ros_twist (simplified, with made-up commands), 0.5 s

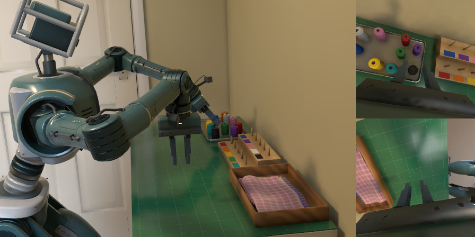R 380 -260 133, 0 0 -100, -100 1 0, 24. L 570 301 79, 61 0 -79, 1 -100 1, 40. Base. Camera 262 -1543 582, 9 96 -25, 99 -11 -6

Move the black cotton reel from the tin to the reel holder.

right_twist: {linear: {x: 0.000, y: 0.000, z: 0.000}, angular: {x: 0.00, y: 0.00, z: 0.00}}
right_gripper: {position: 0.024}
left_twist: {linear: {x: 0.000, y: 0.002, z: -0.010}, angular: {x: 0.00, y: 0.00, z: 0.00}}
left_gripper: {position: 0.040}
cmd_vel: {linear: {x: 0.000, y: 0.000}, angular: {z: 0.000}}
